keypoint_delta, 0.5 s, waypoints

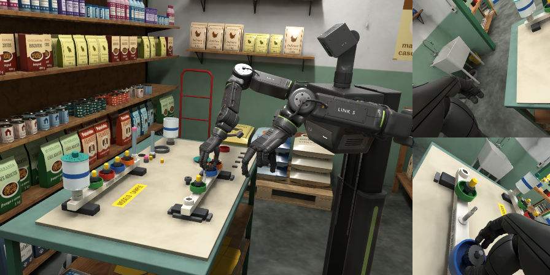R 39 494 1321, 0 100 1, -75 0 -66, 35, tips 13 15 105, 20 63 105, 5 63 105, -8 34 55, -18 33 50. L 156 333 874, 0 100 0, 91 0 42, 69, tips 13 2 105, 20 -80 105, 5 -80 105, -8 -33 55, -18 -33 50. Base. Camera 598, 1 28 96, 100 -5 0

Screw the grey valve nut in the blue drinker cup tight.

R500500501492500491509499504t500506500i500495500m500495500r500500500l501500500 L500500499496501499504501502t500499500i500500500m500500500r500499499l500500500 B500500500
